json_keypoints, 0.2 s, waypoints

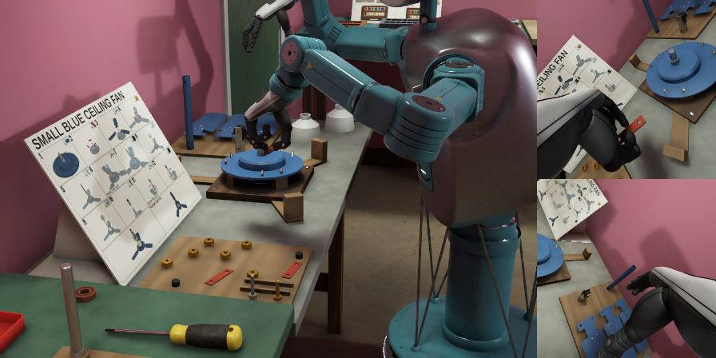R 537 -231 272, 0 0 -100, 97 26 0, 96, tips 15 -12 123, 21 106 124, 4 106 125. L 517 279 153, -12 4 -99, -91 39 12, 4, tips 18 -32 107, 18 -59 108, 6 -44 65. Base. Camera 450 1633 616, 5 -93 -36, -100 -5 -2
{"right": {"points": [536.4, -230.4, 391.9, 480.6, -245.7, 271.8, 592.6, -215.3, 272.0], "thumb": [15.0, -12.0, 123.1], "index": [21.2, 105.6, 124.2], "middle": [4.0, 106.3, 125.3]}, "left": {"points": [531.2, 274.5, 272.4, 506.3, 283.6, 154.7, 528.4, 274.1, 151.8], "thumb": [17.9, -32.4, 106.9], "index": [18.1, -59.0, 108.2], "middle": [6.1, -44.3, 64.5]}, "base": [0.0, 0.0, 0.000]}

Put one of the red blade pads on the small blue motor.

{"right": {"points": [536.5, -230.6, 391.9, 480.7, -245.8, 271.8, 592.7, -215.4, 272.0]}, "left": {"points": [528.3, 232.0, 272.1, 506.1, 246.8, 154.7, 521.7, 234.3, 151.9], "thumb": [18.5, -35.3, 104.9], "index": [19.2, -55.2, 106.6]}, "base": [0.0, 0.2, 0.000]}
